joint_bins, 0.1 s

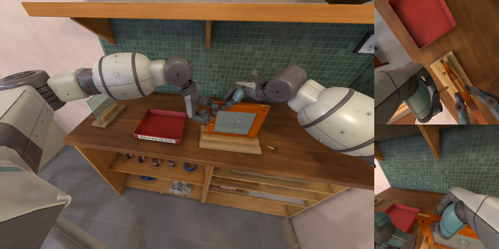R joints 76 38 -64 110 63 -59 66, 660 66 240, -14 56 -82, 97 24 0, 13, tips 22 41 152, 29 74 155, 7 75 154. L joints 88 59 -78 122 94 -68 165, 578 86 227, 22 -88 -42, 10 -41 91, 0, tips 26 -45 132, 28 -72 135, 8 -56 78. Torso joints 562. Base. Head 22 43. Camera 113 31 605, 68 27 -69, 37 -93 0

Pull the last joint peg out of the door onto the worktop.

128 128 128 128 128 128 128 0 128 128 128 128 128 128 128 128 128 128 128 128 129 128 128 128 1 128 128 128 128 128 128 128 128 128 128 128 128 128 128 128
